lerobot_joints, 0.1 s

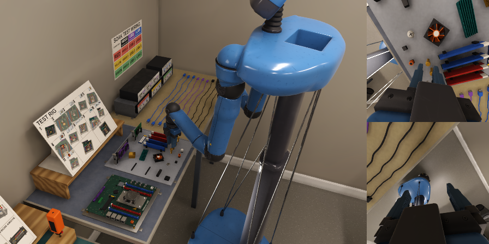R joints 35 0 114 0 -113 -18, 360 -411 96, 0 0 -100, -29 -96 0, 94. L joints -16 -1 110 0 -109 90, 409 119 70, 0 0 -100, 96 -28 0, 26. Torso joints 831. Base. Camera -344 1247 1178, 42 -70 -58, -83 -55 5
{"right_j1.pos": 35.1, "right_j2.pos": -0.3, "right_j3.pos": 113.8, "right_j4.pos": 0.3, "right_j5.pos": -113.4, "right_j6.pos": -18.0, "right_grip.pos": 100, "left_j1.pos": -16.3, "left_j2.pos": -1.0, "left_j3.pos": 109.8, "left_j4.pos": 0.1, "left_j5.pos": -108.8, "left_j6.pos": 90.1, "left_grip.pos": 28, "t1.pos": 831.4, "forward.pos": 0.0, "left.pos": 0.0, "turn_left.pos": 0.0}

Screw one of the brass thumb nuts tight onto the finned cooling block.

{"right_j1.pos": 35.1, "right_j2.pos": -0.3, "right_j3.pos": 113.8, "right_j4.pos": 0.3, "right_j5.pos": -113.4, "right_j6.pos": -18.0, "right_grip.pos": 100, "left_j1.pos": -16.1, "left_j2.pos": -1.1, "left_j3.pos": 108.6, "left_j4.pos": 0.2, "left_j5.pos": -107.5, "left_j6.pos": 89.9, "left_grip.pos": 28, "t1.pos": 831.4, "forward.pos": 0.0, "left.pos": -0.1, "turn_left.pos": 0.0}
